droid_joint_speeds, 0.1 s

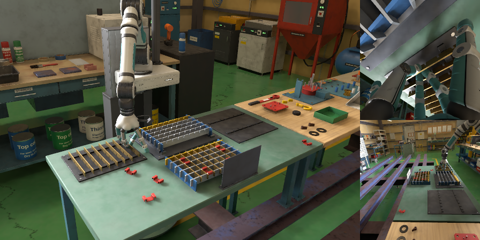R joints 35 37 106 0 37 55, 485 -301 29, 0 0 -100, -1 -100 0, 2, tips 0 -8 146, 104 -34 137, 6 7 148, -7 7 147, -103 -33 137. Torso joints 721. Base. Camera 1586 -851 703, -73 55 -41, 59 81 3

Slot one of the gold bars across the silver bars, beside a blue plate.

[-0.01, -0.13, 0.01, 0.00, 0.13, 0.01, 1.00, 0.000, 0.000, 0.000, 0.014, -0.005, -0.006, 0.000, 0.000, 0.000, 0.000, 0.000, 0.000, 0.009, 0.006, 0.006, 0.000, 0.000, 0.000, 0.00]
